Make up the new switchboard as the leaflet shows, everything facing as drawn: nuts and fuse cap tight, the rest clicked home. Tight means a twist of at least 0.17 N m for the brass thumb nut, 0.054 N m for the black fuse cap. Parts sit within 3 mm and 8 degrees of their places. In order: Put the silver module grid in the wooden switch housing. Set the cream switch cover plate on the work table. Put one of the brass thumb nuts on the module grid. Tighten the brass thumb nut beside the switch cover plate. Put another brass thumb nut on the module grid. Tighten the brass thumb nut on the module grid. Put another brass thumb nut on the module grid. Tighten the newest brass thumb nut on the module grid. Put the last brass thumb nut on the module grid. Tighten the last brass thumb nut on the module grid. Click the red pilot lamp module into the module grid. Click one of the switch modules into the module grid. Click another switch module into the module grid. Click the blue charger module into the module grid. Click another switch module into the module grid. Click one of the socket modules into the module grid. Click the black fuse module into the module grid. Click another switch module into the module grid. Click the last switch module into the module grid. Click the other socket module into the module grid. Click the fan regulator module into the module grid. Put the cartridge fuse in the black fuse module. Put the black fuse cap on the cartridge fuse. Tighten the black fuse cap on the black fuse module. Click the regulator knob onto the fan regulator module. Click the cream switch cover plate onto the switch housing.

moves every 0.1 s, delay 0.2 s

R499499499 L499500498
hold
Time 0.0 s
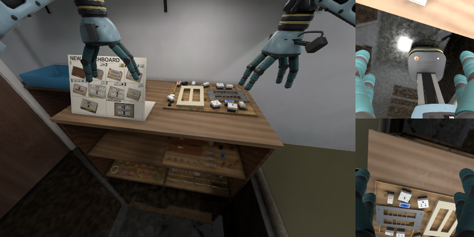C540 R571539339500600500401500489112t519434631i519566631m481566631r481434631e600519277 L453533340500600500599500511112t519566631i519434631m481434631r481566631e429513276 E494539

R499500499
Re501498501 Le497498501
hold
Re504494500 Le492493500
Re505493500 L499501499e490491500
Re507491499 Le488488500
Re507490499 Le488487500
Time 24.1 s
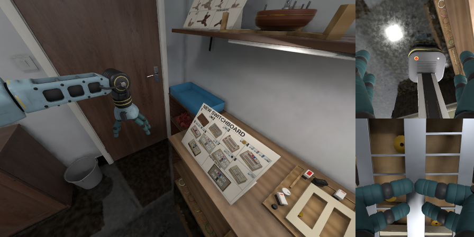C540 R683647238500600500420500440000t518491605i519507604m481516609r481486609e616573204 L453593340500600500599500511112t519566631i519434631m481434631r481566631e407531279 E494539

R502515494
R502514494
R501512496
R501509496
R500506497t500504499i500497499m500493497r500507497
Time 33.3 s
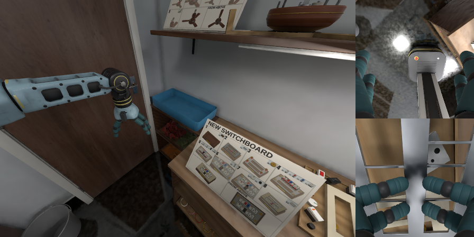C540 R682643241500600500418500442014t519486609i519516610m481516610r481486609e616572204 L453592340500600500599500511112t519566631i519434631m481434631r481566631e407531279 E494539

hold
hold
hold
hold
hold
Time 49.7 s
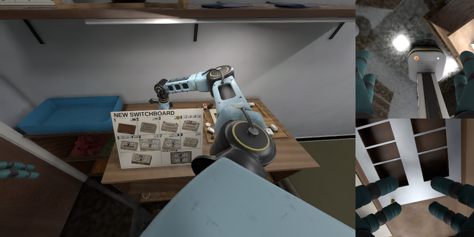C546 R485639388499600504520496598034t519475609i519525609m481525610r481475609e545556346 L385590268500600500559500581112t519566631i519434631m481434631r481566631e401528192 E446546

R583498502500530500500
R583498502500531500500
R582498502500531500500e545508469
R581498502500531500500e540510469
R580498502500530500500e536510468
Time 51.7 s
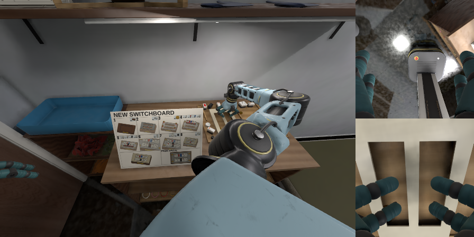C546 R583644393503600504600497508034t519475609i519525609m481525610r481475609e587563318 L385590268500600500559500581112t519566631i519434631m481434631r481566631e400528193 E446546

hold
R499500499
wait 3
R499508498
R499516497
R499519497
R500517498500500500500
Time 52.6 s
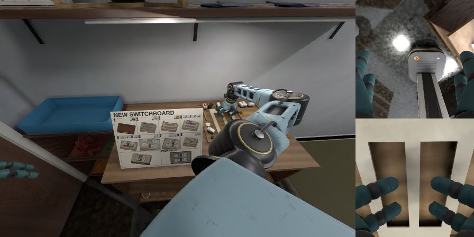C546 R583645393503600504600497508034t519475609i519525609m481525610r481475609e587563319 L385590268500600500559500581112t519566631i519434631m481434631r481566631e400528193 E446546

R500513498
R500510498
hold
R500502499
hold
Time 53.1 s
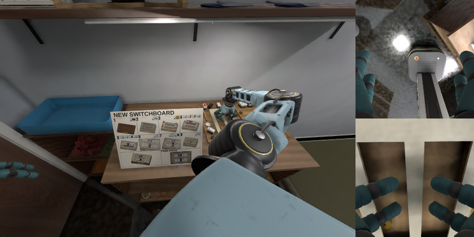C546 R583652392503600503600497508034t519475609i519525609m481525610r481475609e585564321 L385590268500600500559500581112t519566631i519434631m481434631r481566631e400528193 E446546

hold
hold
Rt500505500i500495500m500496499r500505500
hold
Rt500505500
Rt500505500i500495500m500495500r500505500
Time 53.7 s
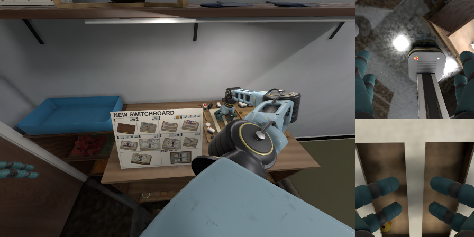C546 R583653392503600503600497508030t519477609i519523609m481524610r481477609e585564321 L385590268500600500559500581112t519566631i519434631m481434631r481566631e400528193 E446546

Rt500505500i500495500m500495500r500505500
Rt500505500i500495500m500495500r500505500
Rt500505500i500495500m500495500r500505500
Rt500505500i500495500m500495500r500505500
Rt500505500i500495500m500495500r500505500
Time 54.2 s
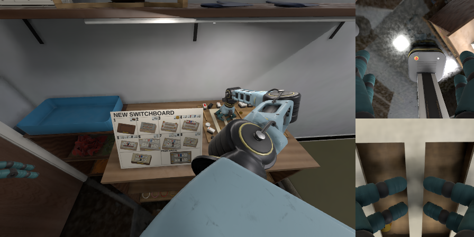C546 R583653392503600503600497508015t519485609i519516609m481518609r481484609e585564321 L385590268500600500559500581112t519566631i519434631m481434631r481566631e400528193 E446546

Rt500500499i500500499m500495500r500505500
Rt500501498i500498498m500498498r500503498
Rt500502497i500496497m500497497r500503497
Rt500504498i500494497m500495496r500505496
hold
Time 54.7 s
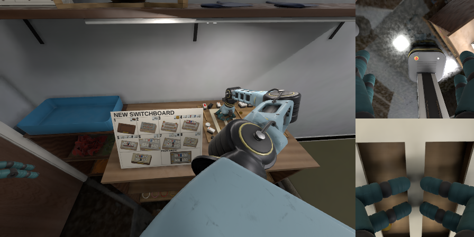C546 R583652392503600503600497508009t519488608i519514609m481514609r481488609e585564321 L385590268500600500559500581112t519566631i519434631m481434631r481566631e400528193 E446546

Rt500505498i500493497m500494497r500506496
Ri500493496r500507496
Rt500506496i500492495m500493496r500508495
Ri500491495
hold
R501497498t500507495i500490494m500491495r500509494
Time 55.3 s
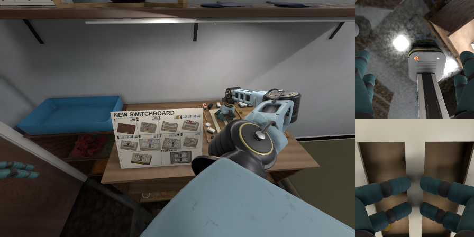C546 R583652392503600503600497508009t519488609i519513609m481513608r481488609e585564321 L385590268500600500559500581112t519566631i519434631m481434631r481566631e400529193 E446546

R501492498
R500483499t500508495i500489493m500490494r500511493
R499473499t500508494i500488492m500489493r500511492
R494464498
R489459498e507495492
R481467499i500487490m500488491e503497497
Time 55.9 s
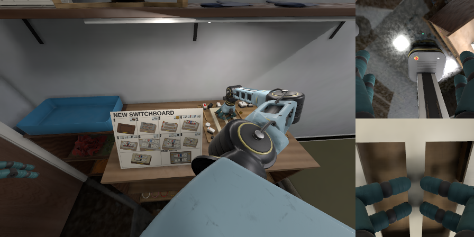C546 R582648392503600504600497508009t519489609i519514610m481514610r481489609e586563319 L385590268500600500559500581112t519566631i519434631m481434631r481566631e400528192 E446546

R478478499
R481489499
R489495499
hold
hold
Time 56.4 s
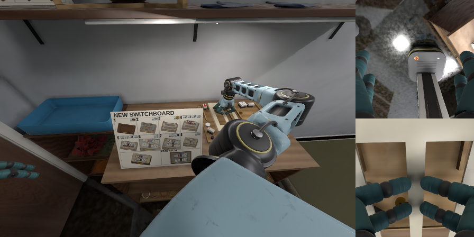C546 R576638392503600504600497508009t519489608i519514610m481514610r481489609e588562317 L385590268500600500559500581112t519566631i519434631m481434631r481566631e400529193 E446546

hold
R495498499499506500500
R488498500499514500500
R480497500500524500500t500507495i500486489r500510493
R473497501500533499500
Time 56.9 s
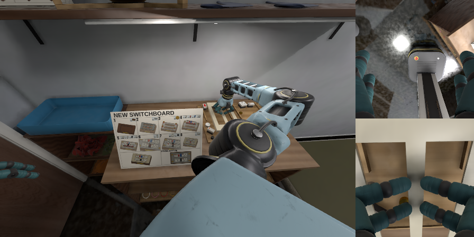C546 R574637392503600503600497506009t519489608i519514610m481514610r481489609e587562318 L385590268500600500559500581112t519566631i519434631m481434631r481566631e400529193 E446546

R467496502500541499500e488499516
R462496503499547499500e484500519
R460496505499550500500
R459496506500551500500
R460496507500552500500
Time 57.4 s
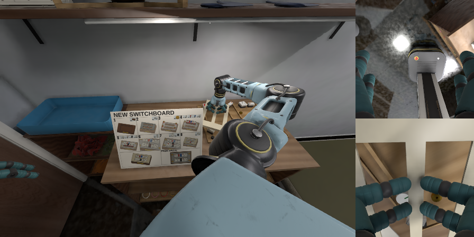C546 R563636394505600500590496457009t519489608i519514610m481514610r481489609e584560322 L385590268500600500559500581112t519566631i519434631m481434631r481566631e400528193 E446546

R461496506500552500500i500486488m500488490r500509494
R462495505499552500500
R463495504499552500500
R465496503499552500500
R467496501500552500500
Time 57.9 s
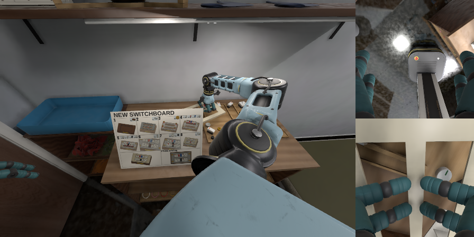C546 R546635397504600496533495406009t519489608i519514610m481514610r481489609e575558332 L385590268500600500559500581112t519566631i519434631m481434631r481566631e400528192 E446546

R468496499500552501500
R470495497500552501500
R471495495500553501500
R472495493500552501500
R474496492500552501500
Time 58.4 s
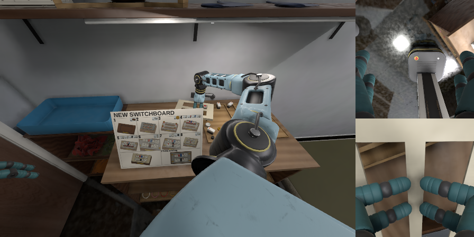C546 R534634397500600494470494405009t519488609i519513609m481513609r481488609e570557335 L385590268500600500559500581112t519566631i519434631m481434631r481566631e400528192 E446546

R475496491500552501500
R476496490500552501500
R477496489500551501500
R479499489500547501500
R483504489500540501500
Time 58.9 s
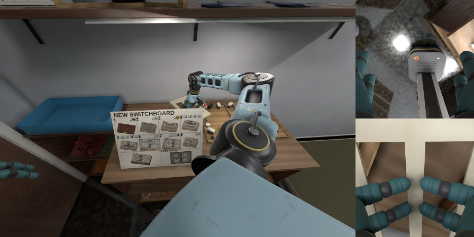C546 R524633394496600496414494449009t519488609i519513609m481513609r481488610e569557336 L385590268500600500559500581112t519566631i519434631m481434631r481566631e400528192 E446546

R488512492500528501500
R494518495
R498516497
hold
hold
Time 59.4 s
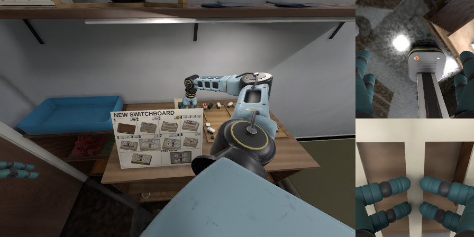C546 R518638392493600498401493491009t519488609i519513609m481513609r481488610e568557337 L385590268500600500559500581112t519566631i519434631m481434631r481566631e400528193 E446546

hold
hold
hold
R500498499501501500500
R499501499501501497500
R499506499502503492500
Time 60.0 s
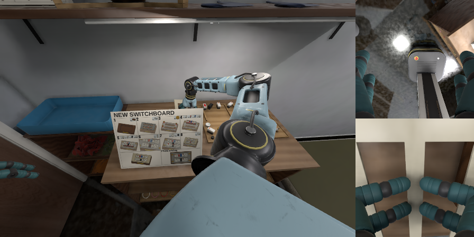C546 R518639392493600498401493491009t519488609i519513609m481513609r481488610e568557337 L385590268500600500559500581112t519566631i519434631m481434631r481566631e400528192 E446546

R498515499502503490500
R498524499502502492500i500487490m500489492r500510493
R499531499
R500533498
R501529498
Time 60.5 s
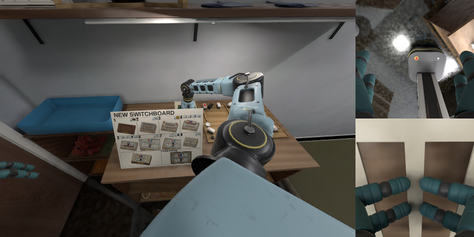C546 R518646392503600500400503494009t519488609i519513609m481513609r481488610e563558340 L385590268500600500559500581112t519566631i519434631m481434631r481566631e401528192 E446546

R501521498
R501513499
R500508499
R500504499
R500502498
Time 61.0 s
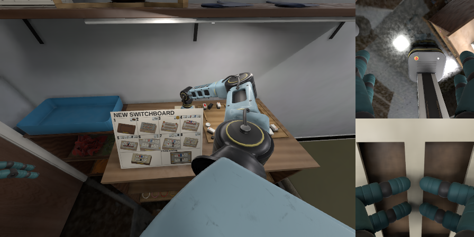C546 R518655392503600500400503494009t519488609i519513609m481513609r481488610e559560341 L385590268500600500559500581112t519566631i519434631m481434631r481566631e400528192 E446546

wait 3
Rt500506496i500490493m500492495r500508495
Rt500502499i500497498m500497499r500503499
Rt500499500i500501500m500501500r500499500
Rt500496500i500504500m500504500r500496500
Rt500494500i500506500m500506500r500494500
Rt500488500i500511500m500511500r500487499
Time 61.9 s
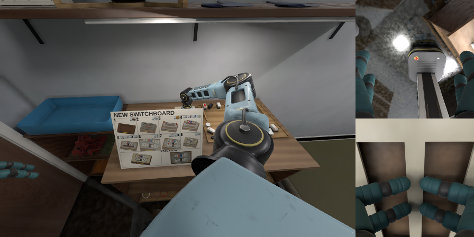C546 R518656392503600500400503494009t519488609i519513609m481513609r481488610e558560341 L385590268500600500559500581112t519566631i519434631m481434631r481566631e400528192 E446546

hold
Rt500493500i500507500
Rr500497500
hold
hold
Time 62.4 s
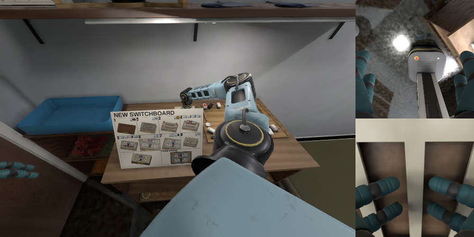C546 R518656392503600500400503494032t519476609i519524609m481524609r481476609e558560341 L385590268500600500559500581112t519566631i519434631m481434631r481566631e400528193 E446546

hold
R501489499
R501478498500499500500
R506465496500495500500
R512457493500488500500
R523460487500475500500
R534467481500464500500
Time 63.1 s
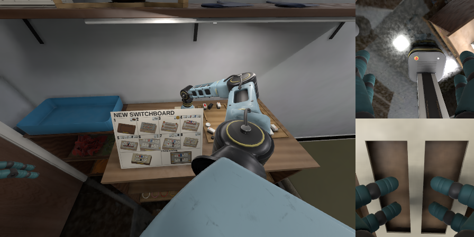C546 R518651391503600500400503492034t519475609i519525609m481525609r481475610e561559340 L385590268500600500559500581112t519566631i519434631m481434631r481566631e401528192 E446546

R542475477500456499500
R545479474499452499500e541498466
R546480473499450499500e541500462
R547481471499450499500e538501460
R548482471499451499500e537499455
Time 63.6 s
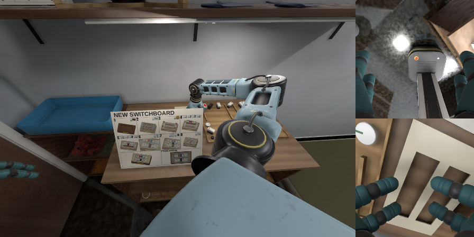C546 R530638385502600502414503449034t519475609i519525609m481525609r481475610e577556330 L385590268500600500559500581112t519566631i519434631m481434631r481566631e400528193 E446546

R548482471499452499500
R545483473499456499500
R540485476499461499500
R531488480500469500500
R523491485500477500500
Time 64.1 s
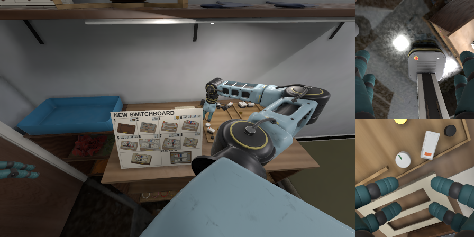C546 R549631375501600503463504407034t519475609i519525609m481525609r481475610e591556313 L385590268500600500559500581112t519566631i519434631m481434631r481566631e400529193 E446546

R514494490500486500500e506500486
R508497495
hold
hold
hold
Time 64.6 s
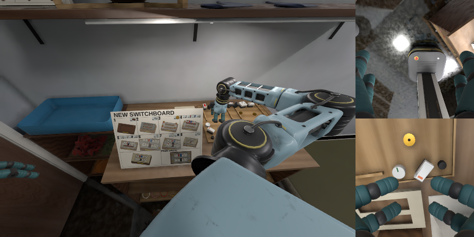C546 R558627369500600504494504400034t519475609i519525609m481525609r481475610e596554303 L385590268500600500558500581112t519566631i519434631m481434631r481566631e400529193 E446546

hold
R500499498
R500499498500499500500
R502501498500494500500
R504504498499488500500
R507507498499480501500
R509510498499473501500e501501499
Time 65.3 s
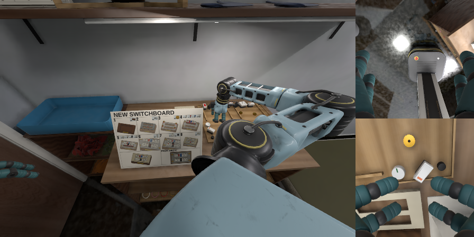C546 R558627369500600504496504400034t519475609i519525609m481525609r481475610e596554303 L385590268500600500559500581112t519566631i519434631m481434631r481566631e400528193 E446546

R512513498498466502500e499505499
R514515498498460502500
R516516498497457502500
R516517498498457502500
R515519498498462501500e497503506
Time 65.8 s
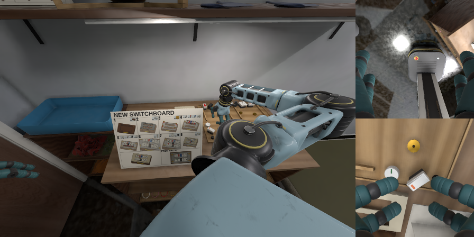C546 R561632369498600501532501405034t519475609i519525609m481525609r481475610e596555303 L385590268500600500559500581112t519566631i519434631m481434631r481566631e400529193 E446546

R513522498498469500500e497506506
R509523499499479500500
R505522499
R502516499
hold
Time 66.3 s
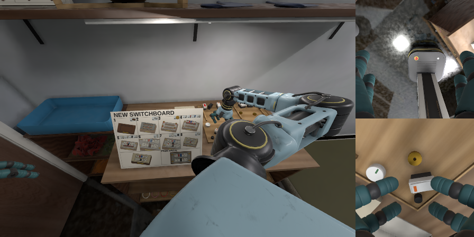C546 R567640368497600496573499432034t519475609i519525609m481525609r481475610e595557305 L385590268500600500559500581112t519566631i519434631m481434631r481566631e400529193 E446546

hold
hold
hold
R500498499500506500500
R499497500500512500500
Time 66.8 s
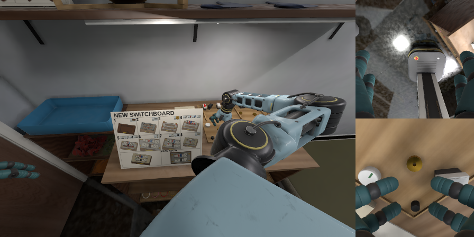C546 R567645368497600496576499435034t519475609i519525609m481525609r481475610e595558306 L385591268500600500559500581112t519566631i519434631m481434631r481566631e400529193 E446546

R498496501500521500500
R497494503501528500500e500501500
R497493504501536500500e500503500
R497492505501542500500
R497491505500545501500
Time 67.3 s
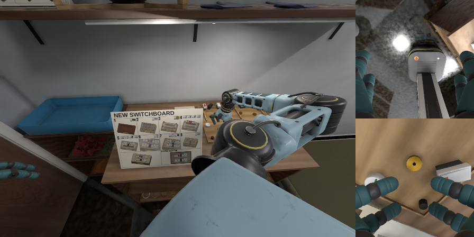C546 R567644369496600497559500419034t519475609i519525609m481525609r481475610e595557306 L385590268500600500559500581112t519566631i519434631m481434631r481566631e400529193 E446546

R498491506500546501500
R499491506500547501500e500501500
R499492506501546500500e500501500
R500496506501541500500e499503502
R501503504501534500500e499502502
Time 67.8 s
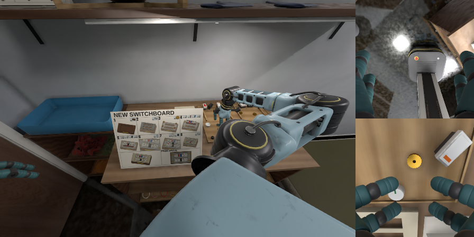C546 R566640372495600500501500400034t519475609i519525609m481525609r481475610e595557306 L385590268500600500559500581112t519566631i519434631m481434631r481566631e400528193 E446546

R501511502500522500500e497504506
R501517501500512500500
R501514500
R500508499
hold
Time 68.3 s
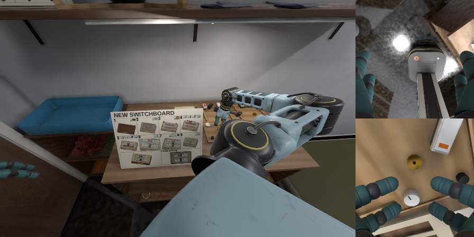C546 R566644374495600502464500407034t519475609i519525609m481525609r481475610e594559307 L385590268500600500559500581112t519566631i519434631m481434631r481566631e400529193 E446546

hold
hold
hold
R501508499
R501517499
R501526499
